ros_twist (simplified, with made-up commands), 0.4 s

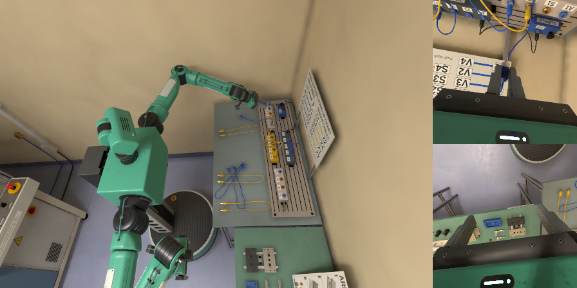R 299 -385 373, 0 0 -100, 0 100 0, 110. L 702 478 252, 80 -1 -60, 1 100 -1, 13. Base. Camera 527 -484 1298, -10 55 -83, 99 0 -12

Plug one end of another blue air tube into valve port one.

right_twist: {linear: {x: 0.000, y: 0.000, z: 0.000}, angular: {x: 0.00, y: 0.00, z: 0.00}}
right_gripper: {position: 0.110}
left_twist: {linear: {x: 0.163, y: -0.105, z: -0.140}, angular: {x: 0.00, y: 0.00, z: 0.00}}
left_gripper: {position: 0.000}
cmd_vel: {linear: {x: 0.000, y: 0.000}, angular: {z: 0.000}}
